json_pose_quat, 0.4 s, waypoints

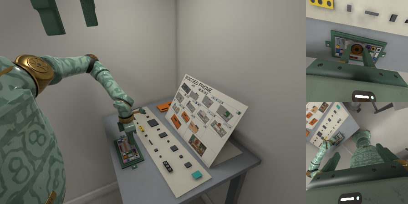R 344 54 598, 0 0 -100, 0 -100 0, 110. L 291 367 55, 0 -1 -100, 43 -90 1, 34. Base. Camera 479 -217 603, -9 86 -50, 100 5 -8
{"right": {"position": [0.344, 0.054, 0.598], "rotation": [0.000, 1.000, 0.001, -0.002], "gripper": 0.110}, "left": {"position": [0.291, 0.367, 0.055], "rotation": [0.004, 0.975, 0.223, -0.002], "gripper": 0.034}, "base": [0.000, 0.000, 0.000]}

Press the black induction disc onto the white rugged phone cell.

{"left": {"position": [0.279, 0.367, 0.045], "rotation": [0.004, 0.975, 0.223, -0.003], "gripper": 0.028}}
